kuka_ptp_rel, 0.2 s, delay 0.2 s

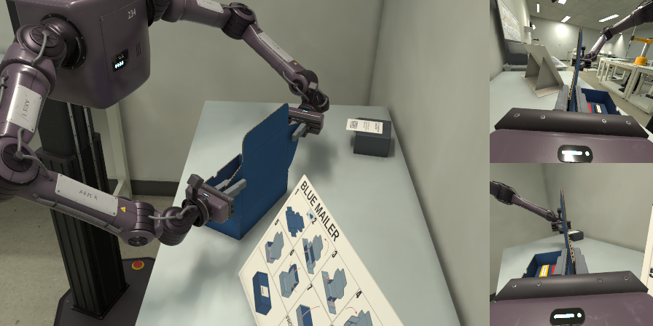R joints 54 62 -104 99 25 38 -119, 471 -87 989, 31 95 0, 95 -31 0, 12. L joints 55 53 -86 68 -17 77 -139, 518 174 989, -4 -100 0, -100 4 0, 12. Torso joints 802. Base. Camera 869 -1000 1702, -32 77 -55, 92 38 0

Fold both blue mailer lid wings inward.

R: PTP_REL {A1 -4.81, A2 -2.02, A3 -1.12, A4 4.78, A5 10.20, A6 -13.96, A7 -5.42}
L: PTP_REL {A1 -14.32, A2 3.72, A3 9.35, A4 10.32, A5 12.59, A6 -14.12, A7 5.00}
SET_torso({t1 1.2})
